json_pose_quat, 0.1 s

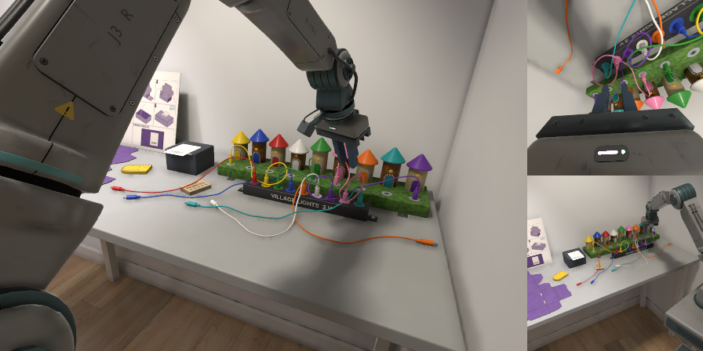R 682 -251 1000, 35 -29 -89, 64 77 0, 22. Base. Camera -2 -196 1228, 90 19 -38, 22 -98 3
{"arm": {"position": [0.682, -0.251, 1.000], "rotation": [0.217, 0.332, 0.915, -0.077], "gripper": 0.022}, "base": [0.000, 0.000, 0.000]}

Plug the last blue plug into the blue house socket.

{"arm": {"position": [0.672, -0.177, 1.004], "rotation": [0.116, 0.375, 0.918, -0.049]}}
